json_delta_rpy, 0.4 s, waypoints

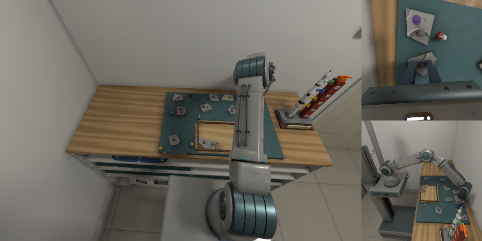R 691 -176 46, 0 1 -100, -95 -30 0, 24. Base. Camera -4 157 756, 57 6 -82, 10 -99 0

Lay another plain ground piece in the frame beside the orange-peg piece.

{"arm": {"position": {"x": -0.2, "y": 0.0, "z": -4.3}}}
